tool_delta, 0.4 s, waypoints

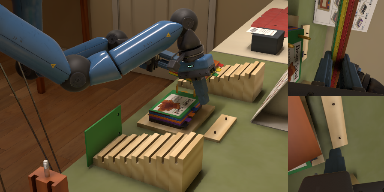R 163 548 1095, 27 95 -16, 82 -31 -47, 0. L 101 501 1240, 87 18 -46, 17 -98 -7, 19. Base. Camera 1476, 0 44 90, 100 1 0

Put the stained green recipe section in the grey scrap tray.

R502486503502498565540 L577524482499492503481 B500500500
